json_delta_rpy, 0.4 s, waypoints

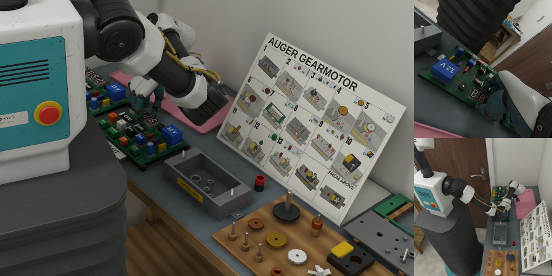R 342 -386 33, -1 0 -100, -28 96 0, 13, tips 15 28 124, 15 67 125, 7 44 70, -10 41 63, -21 39 56. Base. Camera -1057 158 1039, 72 -37 -58, -42 -91 6

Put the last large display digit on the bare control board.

{"arm": {"position": {"x": 0.4, "y": 0.7, "z": 1.9}, "grip": 0.19, "thumb": {"thumb_x": 0.1, "thumb_y": -4.5, "thumb_z": 0.2}, "index": {"index_x": -0.1, "index_y": 4.4, "index_z": 0.3}, "middle": {"middle_x": -0.1, "middle_y": -0.1, "middle_z": 0.0}, "ring": {"ring_x": -0.2, "ring_y": 0.2, "ring_z": 0.0}, "little": {"little_x": 0.4, "little_y": 0.0, "little_z": -0.1}}, "base": {"forward": -0.1, "left": -0.1, "turn_left": 0.0}}
